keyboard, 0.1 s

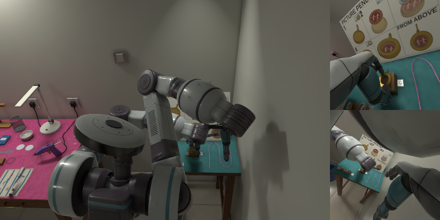R 194 763 750, 0 100 0, 19 0 98, 119, tips 21 -14 152, 30 130 154, 6 130 155. L 83 1103 1060, 0 100 0, 34 0 -94, 24, tips 24 -27 133, 25 -89 135, 9 -54 90. Base. Camera 1145, -5 60 80, 100 8 0

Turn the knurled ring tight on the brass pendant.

L> f1 e7 x15 middle 0 0 -2
